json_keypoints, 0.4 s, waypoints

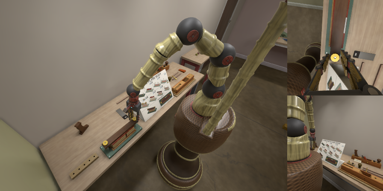R 445 281 121, 0 1 -100, 100 -6 0, 42. Base. Camera 105 758 914, 35 -63 -69, -86 -51 2
{"arm": {"points": [444.4, 280.0, 241.1, 413.9, 282.7, 121.0, 476.0, 279.2, 121.2]}, "base": [0.0, 0.0, 0.000]}

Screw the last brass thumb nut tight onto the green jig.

{"arm": {"points": [441.5, 277.6, 294.7, 410.6, 279.4, 174.6, 472.8, 275.5, 174.7]}, "base": [-0.1, 0.0, 0.000]}
